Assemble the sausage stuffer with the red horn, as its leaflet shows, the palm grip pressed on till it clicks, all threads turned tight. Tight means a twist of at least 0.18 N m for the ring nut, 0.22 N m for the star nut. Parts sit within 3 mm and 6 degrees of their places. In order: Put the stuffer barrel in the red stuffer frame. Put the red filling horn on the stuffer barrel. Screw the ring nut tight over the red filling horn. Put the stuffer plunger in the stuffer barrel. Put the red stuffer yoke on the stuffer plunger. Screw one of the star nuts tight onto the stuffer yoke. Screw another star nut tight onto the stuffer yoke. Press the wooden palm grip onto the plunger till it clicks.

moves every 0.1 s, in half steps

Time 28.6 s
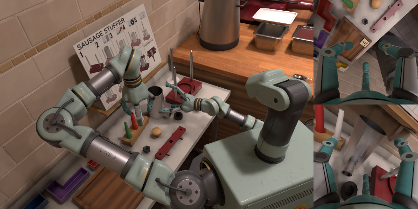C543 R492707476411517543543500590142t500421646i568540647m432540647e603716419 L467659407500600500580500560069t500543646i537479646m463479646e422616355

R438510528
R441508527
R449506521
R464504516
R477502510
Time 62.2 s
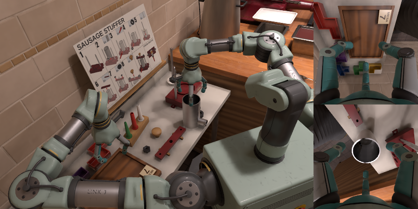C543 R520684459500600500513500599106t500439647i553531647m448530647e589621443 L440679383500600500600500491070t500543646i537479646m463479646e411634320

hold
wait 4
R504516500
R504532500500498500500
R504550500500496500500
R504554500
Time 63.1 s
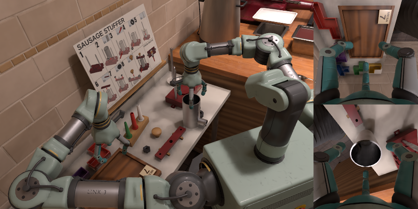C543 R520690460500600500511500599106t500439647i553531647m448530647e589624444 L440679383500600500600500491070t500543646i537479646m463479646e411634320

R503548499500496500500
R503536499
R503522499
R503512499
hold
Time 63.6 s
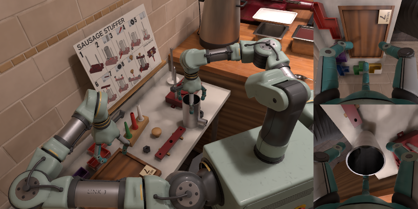C543 R520697460500600500510500599106t500439647i553531647m448530647e589630445 L440679383500600500600500491070t500543646i537479646m463479646e411634320

hold
hold
Rt500507500i497498500m502498500
Rt500514500i490494500m509494500
hold
Ri490494500m509495500
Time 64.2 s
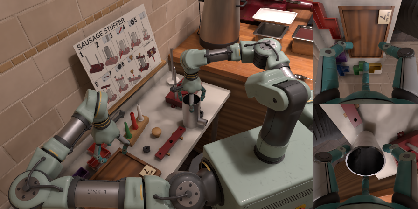C543 R520697460500600500510500599086t500451647i544526647m455525647e589630446 L440679383500600500600500491070t500543646i537479646m463479646e411634320

Rt500492500i499500500m501500500
Rt500499500i492495499m508496499
Rt500513498i478487495m522488495
Rt500531493i462478486m537478486
Rt500529493i462479485m537479485
hold
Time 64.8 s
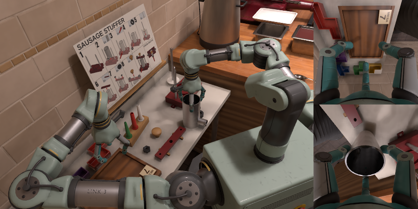C543 R520697460500600500510500599077t500452646i540523646m461523646e589630446 L440679383500600500600500491070t500543646i537479646m463479646e411634320

R503494497
R503482497
R503468497
R503452497
R501442496
R501440496
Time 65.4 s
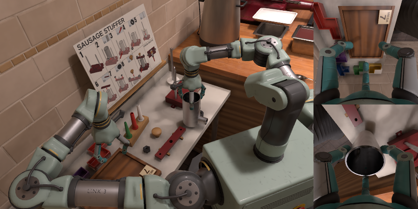C543 R520693460500600500510500599077t500452646i540523646m461522646e589627445 L440679383500600500600500491070t500543646i537479646m463479646e411634320

R503452497
R503464499
R503478499
Rm537481485
hold
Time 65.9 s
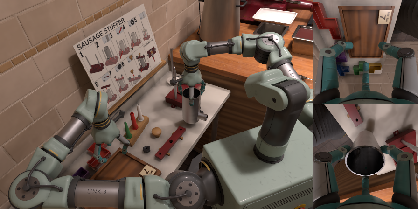C543 R520688460500600500510500599077t500452646i540523646m461522646e589623444 L440679383500600500600500491070t500543646i537479646m463479646e411634320

R503488497
hold
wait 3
B501498504
B506493517
B512486534
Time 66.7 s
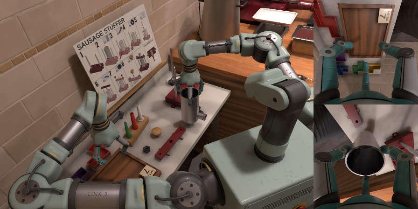C543 R518687460500600500508500600077t500452646i540523646m461522646e588623446 L439679381500600500600500493070t500543646i537479646m463479646e412634318

B518479550
B523474561
B525472567
B524473566
B521476559
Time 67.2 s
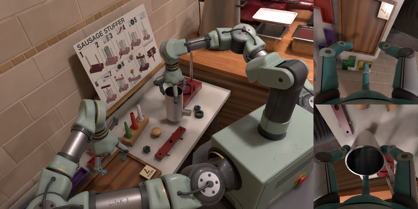C543 R498688466500600500485500599077t500452646i540523646m461523646e571623465 L440679371500600500599500516070t500543646i537479646m463479646e426634303

B517481546
B511488529
Rm537482485
hold
hold
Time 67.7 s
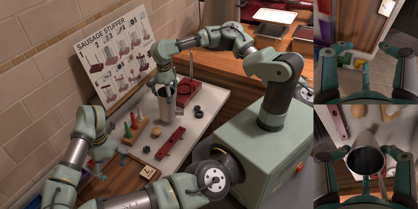C543 R491687465500600500478500598077t500452646i540523646m461523646e562623472 L439679367500600500597500523070t500543646i537479646m463479646e433634297

hold
hold
hold
hold
hold
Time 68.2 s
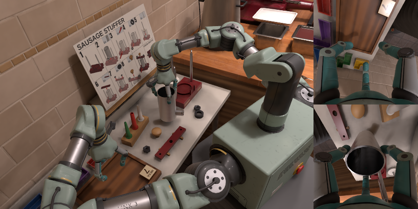C543 R491687465500600500478500598077t500452646i540523646m461523646e562623472 L439679367500600500597500523070t500543646i537479646m463479646e432634298

hold
R518480507
R536468519499502502500
R564450539499506502500i462480484
R586434549496508502500
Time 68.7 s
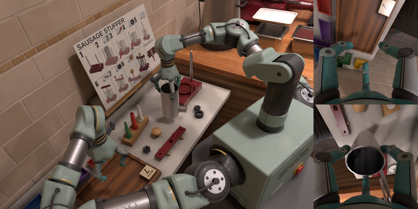C543 R497683469499600499480500598077t500452646i540523646m461523646e567621474 L439680367500600500597500523070t500543646i537479646m463479646e432634298

R601424556496512502500
R607418559496514502500
R606418563497518500500
R598424572498522499500
R576442590500528497500
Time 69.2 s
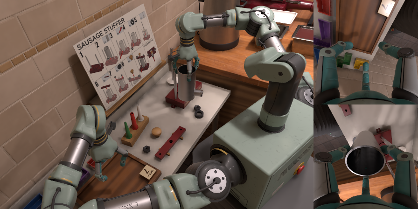C543 R519668483498600498492502600077t500452646i540523646m461523646e589613477 L440679367500600500597500523070t500543646i537479646m463479646e432634297

R551466608501532498500
R516498619503534497500
R488520619503530497500
R471532603503524497500
R466530583503518497500
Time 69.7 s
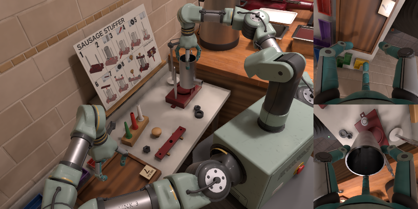C543 R519671508499600498514502599077t500452646i540523646m461523646e586616478 L440680367500600500597500523070t500543646i537479646m463479646e432634298

R473522558504512498500
R483512537504508498500
R491504521
R495498509
hold
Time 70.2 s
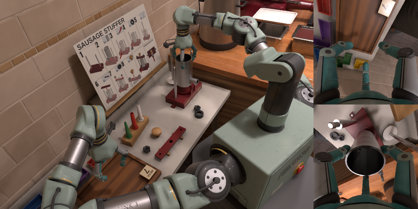C543 R516675515501600500519500598077t500452646i540523646m461523646e576621477 L440679367500600500597500523070t500543646i537479646m463479646e433634297

R501492498
hold
hold
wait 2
R505490497500502500500
R505488494
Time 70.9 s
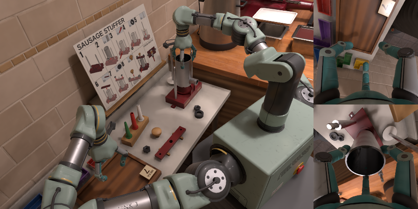C543 R516675515501600500519500598077t500452646i540523646m461523646e576622477 L440679367500600500597500523070t500543646i537479646m463479646e433634297

hold
hold
hold
hold
R503504497i461481485m538483485
R503518497
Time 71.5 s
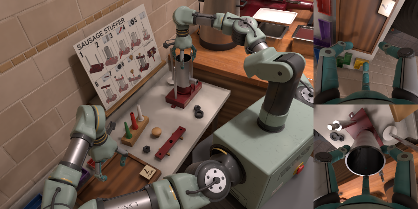C543 R515676515501600500519500598077t500452646i540524646m461523646e576621477 L440679367500600500597500523070t500543646i537479646m463479646e433634297

R503530497
R504532498
R504528498
R505524497
R504516495
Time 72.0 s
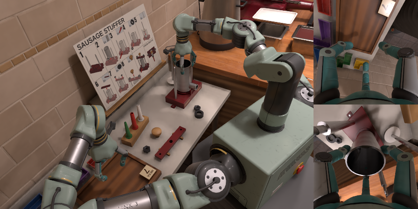C543 R515684515501600500519500598077t500452646i540524646m461523646e577626479 L440679367500600500597500523070t500543646i537479646m463479646e433634297

R504514495
R503508497
R504502498
hold
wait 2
R503498497t500514498i479489495m520491495
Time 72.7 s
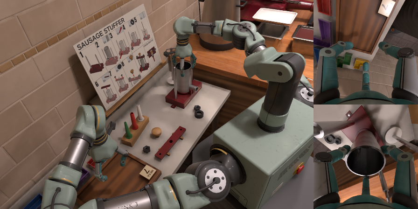C543 R515687515500600500519500598077t500452646i540524646m461523646e577628480 L440679367500600500597500523070t500543646i537479646m463479646e433634297

R503496497t500499500i500500501m500500501
Rt500499500i501501500m499501500
R503492497t500497500i502501500m498501500
R504480498t500497500i502501500m498501500
R504462498t500492500i506503500m493504500
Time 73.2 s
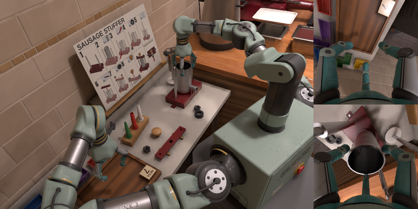C543 R515685515501600500519500598085t500448647i543526647m458525647e577627479 L440679366500600500597500523070t500543646i537479646m463479646e432634298

R504438498t500491500i510505500m488506500
R504420498i508504500m491504500
R504418498
R504426498
R504444498
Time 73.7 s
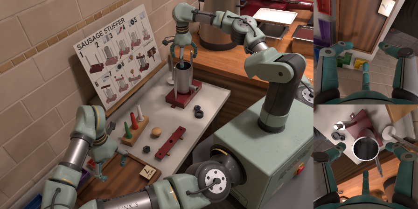C543 R515670515501600500519500598104t500440647i552530647m448530647e574620476 L440679366500600500597500523070t500543646i537479646m463479646e432634298

R504460498
R504474498
R504484498
hold
hold
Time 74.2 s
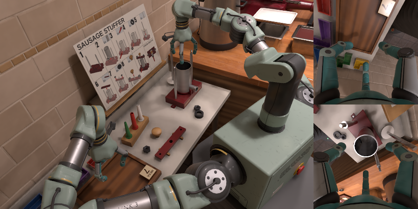C543 R515666515501600500519500598104t500440647i552530647m448530647e573618475 L440679366500600500597500523070t500543646i537479646m463479646e432634298

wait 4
R504500498
hold
hold
hold
B500500499
B496504490
B488511473
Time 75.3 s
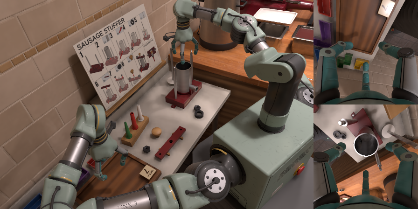C543 R517666515501600500520500598104t500440647i552530647m448530647e574618474 L440679367500600500597500522070t500543646i537479646m463479646e432634298

R505496497 B481518455
B476523443
B475526439
B476524442
B481519453
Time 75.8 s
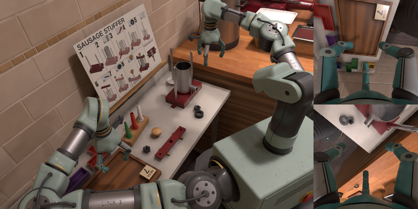C543 R548665503501600500540499592104t500440647i552530647m448530647e594618455 L442679375500600500600500502070t500543646i537479646m463479646e421634309

B487512470
hold
hold
hold
hold
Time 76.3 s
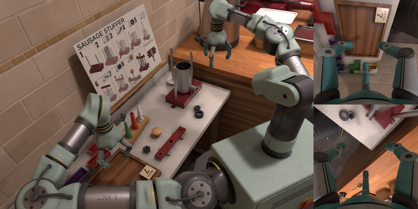C543 R553667503501600499543500590104t500440647i552530647m448530647e598618449 L442679378500600500600500498070t500543646i537479646m463479646e418633313

hold
hold
hold
hold
R504500500499500502500
